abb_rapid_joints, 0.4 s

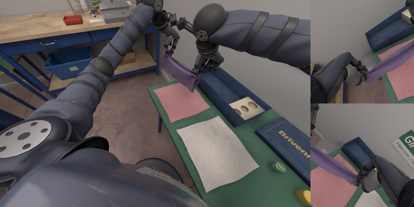R joints 107 11 -91 92 -105 103 -73, 537 3 202, -6 3 -100, 87 -49 -7, 4, tips 18 23 124, 21 42 123, 6 42 122, -10 43 56, -22 42 51. L joints 74 30 -41 79 64 -93 2, 644 180 202, -6 4 -100, -83 55 7, 2, tips 16 -32 125, 24 -49 125, 6 -49 125, -10 -43 56, -22 -42 51. Torso joints 595. Base. Camera 117 29 496, 53 24 -81, 41 -91 0
T_ROB_R: MoveAbsJ [106.8,11.0,-90.9,92.1,-104.9,102.6,-73.3], vmax, fine, tool0;
T_ROB_R: g_MoveTo 4.3;
T_ROB_R: Set_thumb [17.6,22.5,124.2];
T_ROB_R: Set_index [21.2,41.9,122.6];
T_ROB_R: Set_middle [5.8,41.7,122.3];
T_ROB_R: Set_ring [-10.4,43.2,55.7];
T_ROB_R: Set_little [-22.0,42.1,50.8];
T_ROB_L: MoveAbsJ [74.5,29.5,-41.3,79.1,63.7,-92.7,1.6], vmax, fine, tool0;
T_ROB_L: g_MoveTo 2.2;
T_ROB_L: Set_thumb [16.0,-31.7,125.1];
T_ROB_L: Set_index [24.0,-48.9,125.3];
T_ROB_L: Set_middle [5.8,-48.9,125.4];
T_ROB_L: Set_ring [-10.2,-43.3,55.8];
T_ROB_L: Set_little [-22.0,-41.9,50.9];
Set_torso [594.6];
Set_base [0.0,0.0,0.0];

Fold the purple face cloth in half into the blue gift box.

T_ROB_R: MoveAbsJ [106.9,10.8,-90.9,92.0,-104.8,102.7,-73.3], vmax, fine, tool0;
T_ROB_R: g_MoveTo 0.0;
T_ROB_R: Set_thumb [17.7,53.5,114.0];
T_ROB_R: Set_index [18.5,32.1,117.8];
T_ROB_R: Set_middle [4.5,32.7,117.3];
T_ROB_R: Set_ring [-10.6,43.5,55.4];
T_ROB_R: Set_little [-21.6,42.1,51.0];
T_ROB_L: MoveAbsJ [74.3,29.8,-41.2,79.2,63.8,-92.7,1.4], vmax, fine, tool0;
T_ROB_L: g_MoveTo 0.0;
T_ROB_L: Set_thumb [18.9,-66.2,109.7];
T_ROB_L: Set_index [18.2,-32.2,117.0];
T_ROB_L: Set_middle [4.6,-33.8,116.1];
T_ROB_L: Set_ring [-10.2,-43.7,55.2];
T_ROB_L: Set_little [-21.5,-41.6,51.4];
Set_base [-0.1,0.0,-10.3];
